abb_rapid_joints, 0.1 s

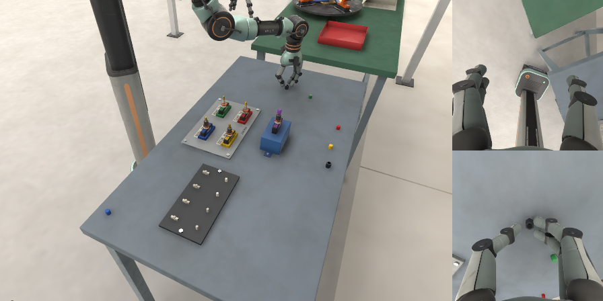R joints 23 -3 61 -3 -84 0, 534 -215 853, 0 0 -100, 100 3 0, 20, tips 0 -19 146, 12 18 147, -12 18 147. L joints 19 4 93 4 -111 109, 509 259 994, 0 0 -100, 31 -95 0, 126, tips 0 75 145, 12 -74 147, -12 -74 147. Torso joints 885. Base. Camera -73 -1148 1512, 24 67 -70, 94 -34 0
T_ROB_R: MoveAbsJ [22.8,-2.7,61.3,-2.6,-84.2,-0.4], vmax, fine, tool0;
T_ROB_R: g_MoveTo 19.9;
T_ROB_R: Set_thumb [0.0,-19.2,145.6];
T_ROB_R: Set_index [11.5,17.6,146.7];
T_ROB_R: Set_middle [-11.5,18.0,146.6];
T_ROB_L: MoveAbsJ [18.7,3.6,93.1,3.6,-111.4,108.5], vmax, fine, tool0;
T_ROB_L: g_MoveTo 126.1;
T_ROB_L: Set_thumb [0.0,75.1,145.5];
T_ROB_L: Set_index [11.5,-74.1,146.5];
T_ROB_L: Set_middle [-11.5,-74.1,146.5];
Set_torso [884.7];
Set_base [0.0,0.0,0.0];

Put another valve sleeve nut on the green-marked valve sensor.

T_ROB_R: MoveAbsJ [23.3,-2.7,58.3,-2.6,-81.6,-0.2], vmax, fine, tool0;
T_ROB_R: g_MoveTo 9.6;
T_ROB_R: Set_thumb [0.0,-13.3,145.7];
T_ROB_R: Set_index [11.5,13.1,146.7];
T_ROB_R: Set_middle [-11.5,13.6,146.6];
Set_base [-0.1,-0.1,0.0];
